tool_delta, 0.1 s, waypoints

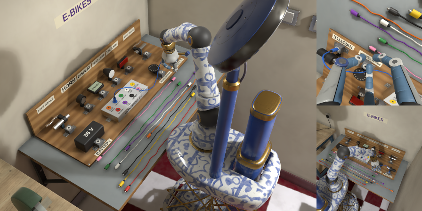R 63 1282 1525, 13 96 24, -55 27 -79, 20, tips 0 -18 147, 15 9 147, -16 9 146. Base. Camera 1387, -1 72 69, 100 1 0

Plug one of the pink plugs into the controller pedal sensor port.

R502518531501502494501i500500500m500500500 B500500500
